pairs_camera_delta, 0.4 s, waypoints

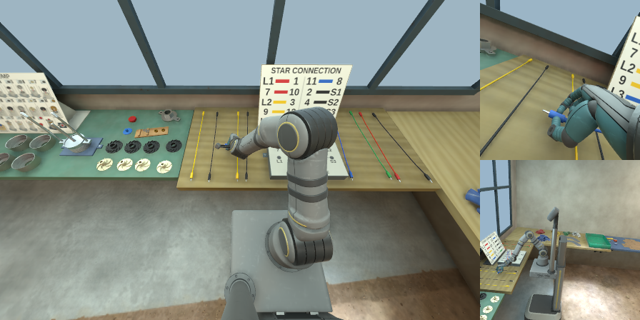R -60 -74 800, -41 33 85, 23 -87 44, 2, tips 15 27 90, 15 46 92, 5 38 53. Base. Head 0 57. Camera 664, 0 -54 -84

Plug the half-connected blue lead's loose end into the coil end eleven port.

position x=+0 y=+49 z=-51 rotation rx=+10.3 ry=-4.6 rz=-24.6 grip=-2 thumb thumb_x=+1 thumb_y=+11 thumb_z=-5 index index_x=+2 index_y=-11 index_z=-6 middle middle_x=+0 middle_y=+0 middle_z=+0 | base forward=+0 left=+0 turn_left=+0.0 | head pan=-0.1 tilt=+0.0
